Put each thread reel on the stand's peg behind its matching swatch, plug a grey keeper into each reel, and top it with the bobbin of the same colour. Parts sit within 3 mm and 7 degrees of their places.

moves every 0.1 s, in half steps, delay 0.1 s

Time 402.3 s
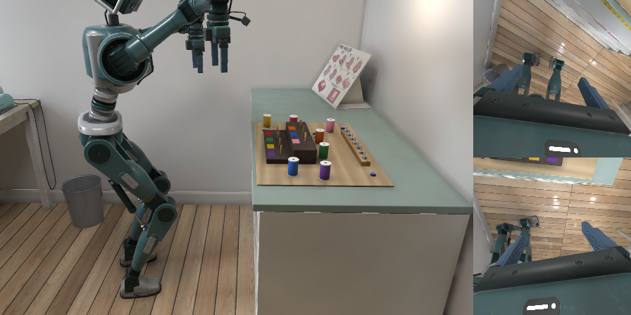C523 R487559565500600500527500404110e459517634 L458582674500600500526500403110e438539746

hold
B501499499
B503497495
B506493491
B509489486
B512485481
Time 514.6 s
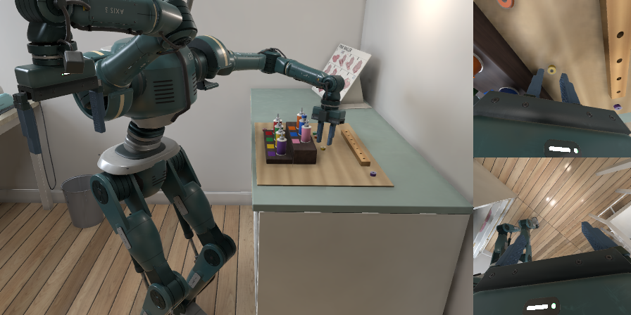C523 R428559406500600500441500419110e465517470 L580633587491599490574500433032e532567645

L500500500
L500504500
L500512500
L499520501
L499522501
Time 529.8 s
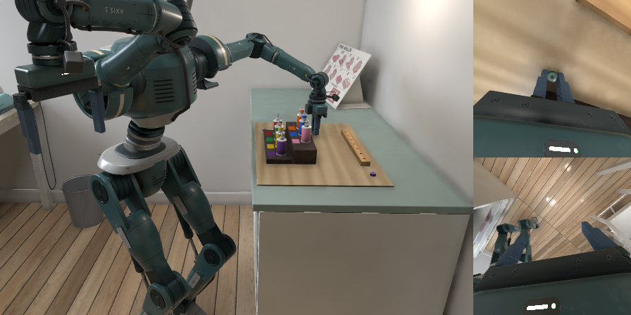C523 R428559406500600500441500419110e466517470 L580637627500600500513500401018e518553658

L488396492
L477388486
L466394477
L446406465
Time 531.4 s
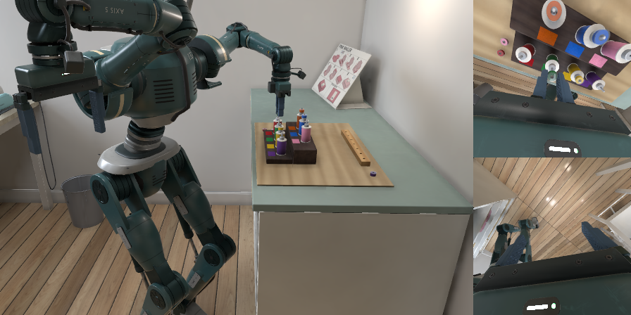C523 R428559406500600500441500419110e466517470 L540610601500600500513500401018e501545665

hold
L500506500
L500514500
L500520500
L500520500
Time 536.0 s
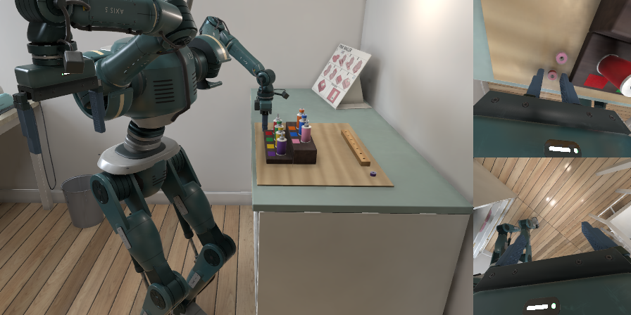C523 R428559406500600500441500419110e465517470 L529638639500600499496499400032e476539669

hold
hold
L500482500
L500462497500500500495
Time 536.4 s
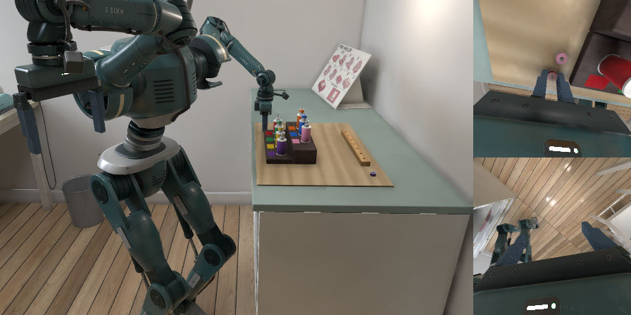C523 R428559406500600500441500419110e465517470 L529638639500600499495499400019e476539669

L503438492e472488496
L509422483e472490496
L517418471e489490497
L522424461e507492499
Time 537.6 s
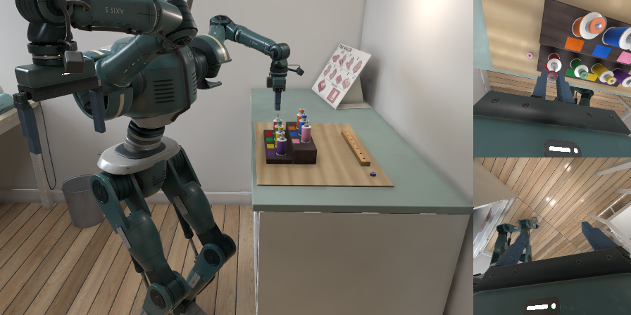C523 R428559406500600500441500419110e466517470 L540610619500600500496500400019e485538668

hold
hold
L501506501
L501512501
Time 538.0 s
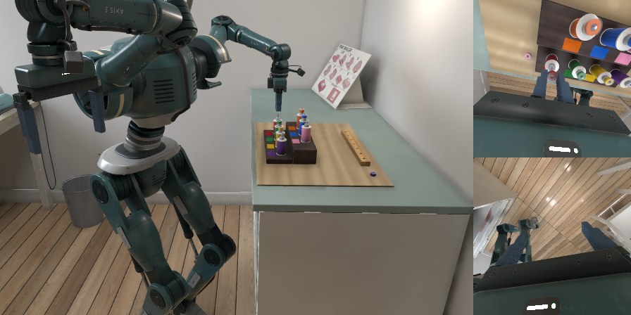C523 R428559406500600500441500419110e466517470 L540610619500600500495500400019e485538668

L500518503
L500520503
L500522500
L500524500
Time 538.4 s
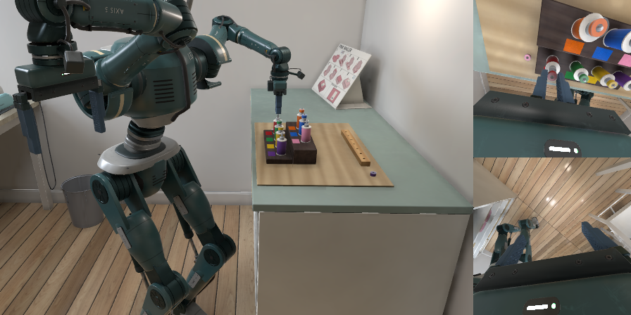C523 R428559406500600500441500419110e465517470 L541614619500600499495499400019e487538667

L500518500
L500512500
hold
hold
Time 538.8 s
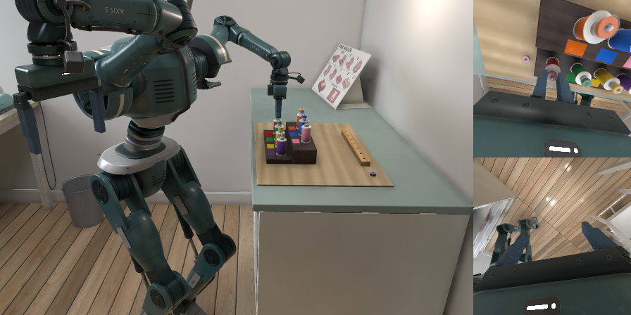C523 R428559406500600500441500419110e465517470 L540617619500600499495499400019e488538667

hold
L501502501501500499513
hold
L500500500500500500500
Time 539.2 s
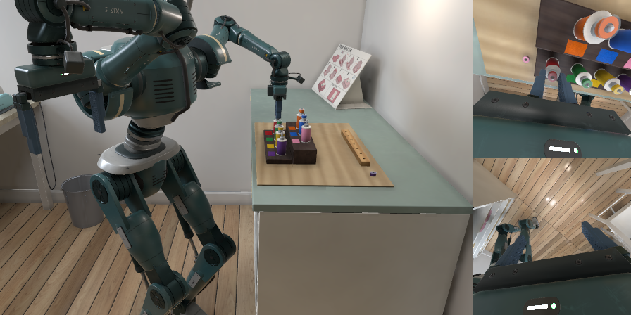C523 R428559406500600500441500419110e466517470 L541617619500600500496500400029e488538667

hold
L500490500500498500500
L500474503500494500500
L500466506500486500500
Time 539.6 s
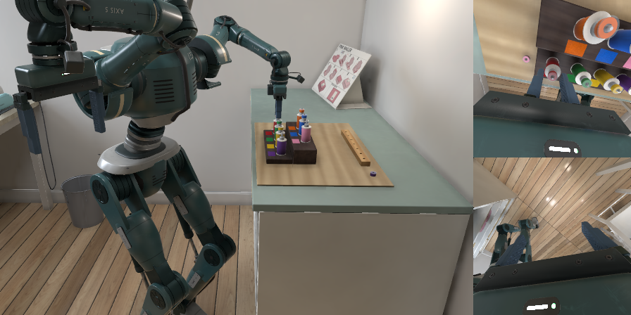C523 R428559406500600500441500419110e466517470 L541615619500600500497500400032e487538667

L498470513500474500500
L498478518500466500500
L498486518500464500500e480498502
L498490518500464500500
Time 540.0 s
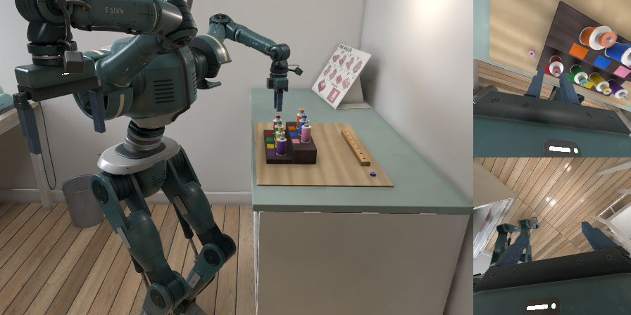C523 R428559406500600500441500419110e466517470 L540610623500600500519500402032e482536668

L498494518500464500500
L498498518500462500500
L498502518500462500500
L499506520500464500500
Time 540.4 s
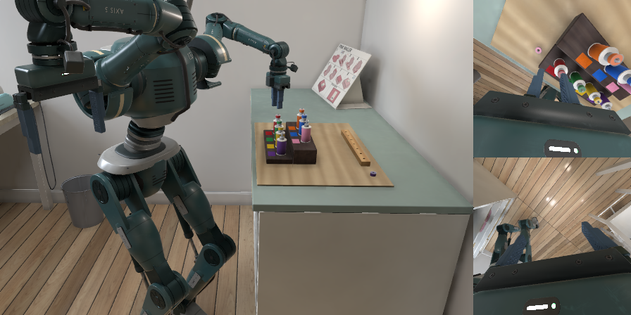C523 R428559406500600500441500419110e466517470 L540609626500600500545500411032e479535667

L499510520500464500500
L496516520500464500500
L498522518500464500500
L498528518500464500500
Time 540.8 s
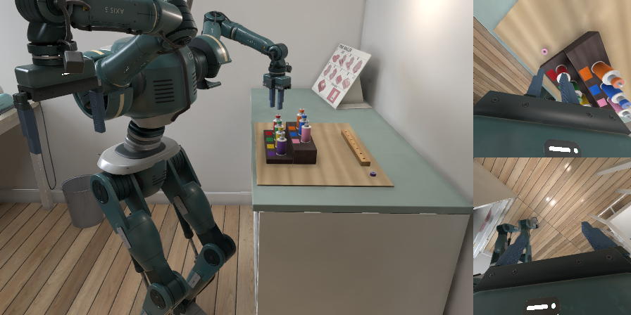C523 R428559406500600500441500419110e466517470 L539612630500600500564500424032e478534667

L498534518500464500500e501506501
L498542518500464500500
L499550517500466500500
L498554515500470500500
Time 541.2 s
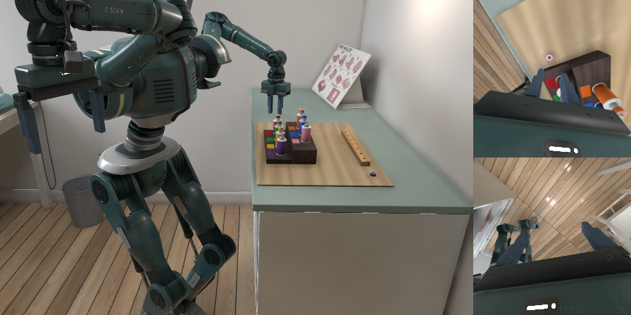C523 R428559406500600500441500419110e466517470 L539621634500600500584500446032e479534667

L498554513500474500500
L499550511500478500500
L500542508500484500500
L500528506500490500500
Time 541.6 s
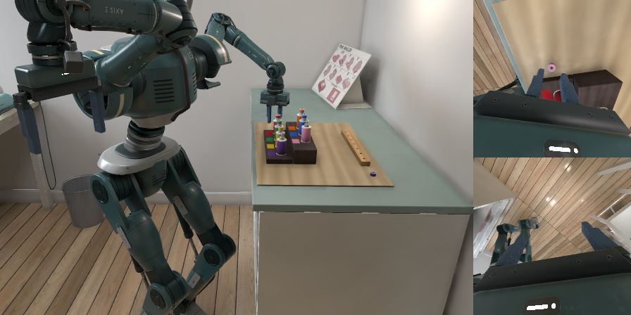C523 R428559406500600500441500419110e466517470 L539632637500600500592500460032e483536667

hold
hold
hold
hold
L500508500
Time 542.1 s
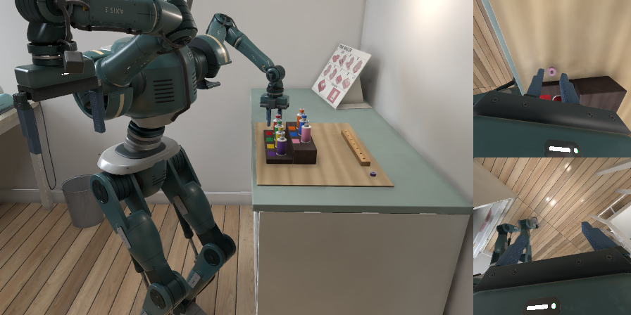C523 R428559406500600500441500419110e466517470 L539633637500600500592500462032e484536667

L499518501
L499524501
L500520500
L500514500
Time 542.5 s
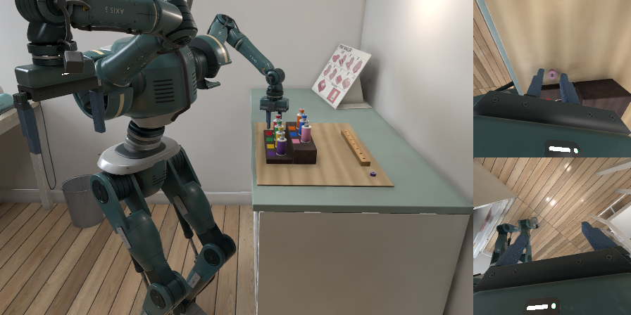C523 R428559406500600500441500419110e466517470 L538637637500600500592500462032e486537667

L500508500500500500483e501508501
L500504500
L500502500
hold
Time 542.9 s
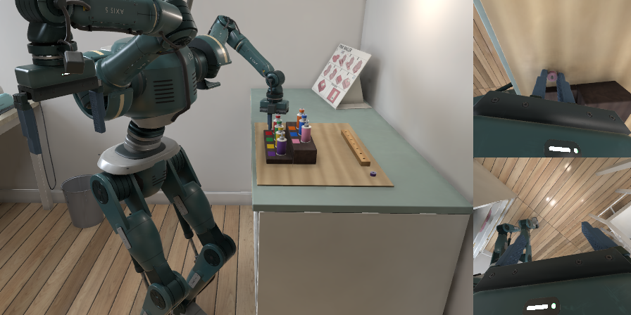C523 R428559406500600500441500419110e465517470 L538638637500600500592500462020e486538667

hold
L501478499500500500494
L502452496
L503422486
L508404473e472488499
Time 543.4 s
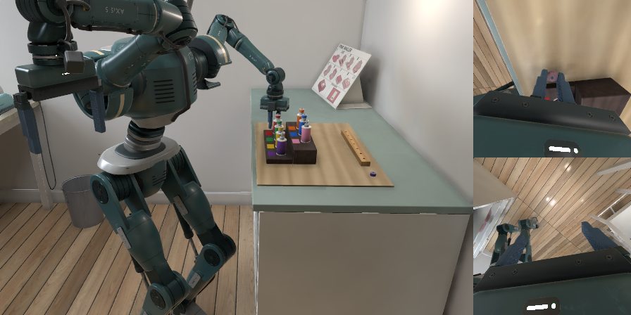C523 R428559406500600500441500419110e465517470 L539632636500600500592500462019e482535667

L516400455e489496499
L521410437e516502499
L526422422e544510498
L531434412
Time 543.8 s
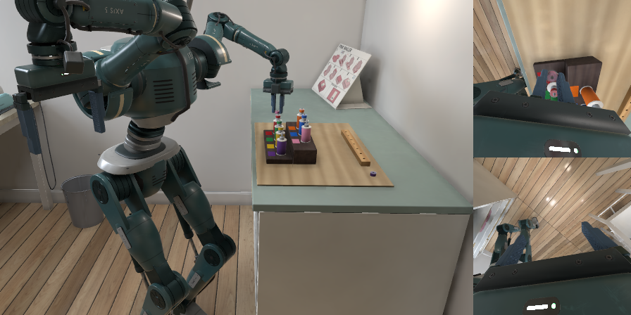C523 R428559406500600500441500419110e466517470 L542612626500600500592500462019e484535667

L534450404
L535460398
L536472394
L538480396
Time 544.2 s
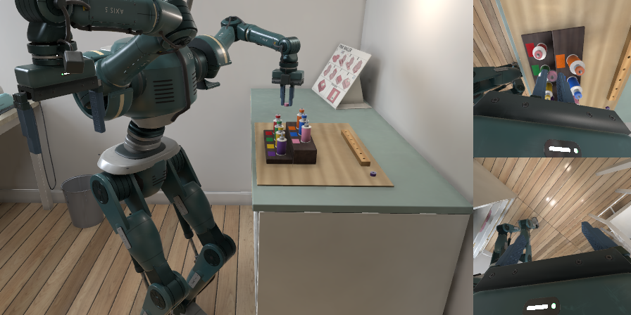C523 R428559406500600500441500419110e465517470 L549601606500600500592500462019e505543663

L537490398
L534498401
L530504414
L525506429e567558439
